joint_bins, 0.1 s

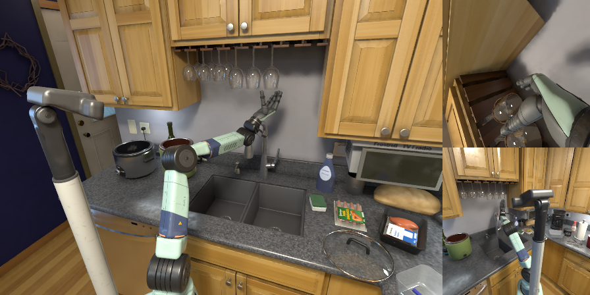R joints -57 33 -38 67 -148 50 -18, 630 319 1459, 15 2 99, 98 15 -15, 96, tips 15 -12 123, 21 106 124, 4 106 125, -13 107 122, -28 104 102. Camera -17 -574 1659, 36 84 -40, 91 -41 -4

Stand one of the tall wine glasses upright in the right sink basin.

129 128 128 123 130 124 126 255 128 128 128 128 128 128 128 128 128 128 128 128 128 128 128
